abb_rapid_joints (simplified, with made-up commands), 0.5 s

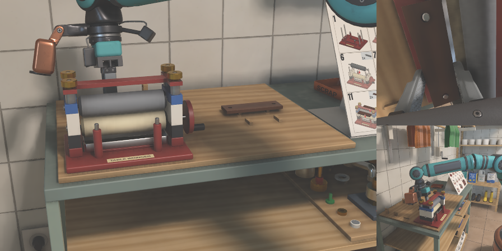R joints -27 32 68 7 91 -59, 817 415 850, -23 2 -97, -97 8 23, 42. Camera -106 592 1149, 88 -32 -35, -35 -94 -1
MoveAbsJ [-27.0,32.0,67.6,6.9,91.4,-58.8], v10, fine, tool0;
g_MoveTo 41.7;

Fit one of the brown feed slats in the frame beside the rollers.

MoveAbsJ [-27.0,32.1,67.4,6.9,91.6,-58.7], v10, fine, tool0;
g_MoveTo 56.7;
